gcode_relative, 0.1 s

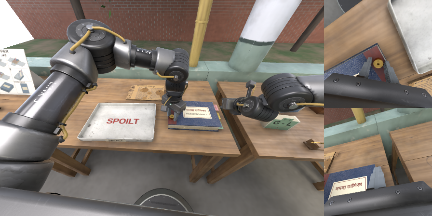R 577 -275 123, 82 4 -58, 5 -100 0, 0. L 500 -8 63, 0 0 -100, 63 78 0, 35. Base. Head 6 46. Camera 130 8 501, 69 7 -72, 10 -99 0

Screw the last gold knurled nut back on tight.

T2 G91 G1 X0.0 Y0.0 Z0.0 A0.0 B0.0 C1.5 S2.0
